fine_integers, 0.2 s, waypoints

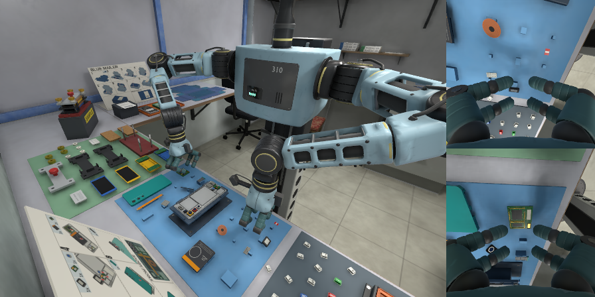R 348 -180 17, -1 21 -98, -100 -5 0, 32, tips 19 -24 109, 19 24 109, -19 24 109, -19 -24 109. L 384 175 48, 0 -2 -100, -98 -19 0, 19, tips 18 18 109, 19 -17 109, -19 -17 109, -19 17 109. Base. Camera 725 354 506, -64 -57 -52, -67 74 0
34756,-18012,1691,-21664,20555,2301,3196,1857,-2404,10883,1857,2411,10897,-1857,2394,10907,-1857,-2429,10906,38350,17514,4798,24083,-19965,234,1899,1845,1795,10918,1857,-1724,10928,-1857,-1726,10936,-1857,1739,10948,0,0,0

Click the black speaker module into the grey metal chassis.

34773,-18001,1672,-21665,20556,2296,3226,1857,-2470,10874,1857,2396,10876,-1857,2402,10897,-1857,-2408,10886,38856,23415,2489,22730,-21111,647,1938,1846,1797,10933,1857,-1733,10919,-1857,-1724,10926,-1857,1747,10939,-12,13,-1
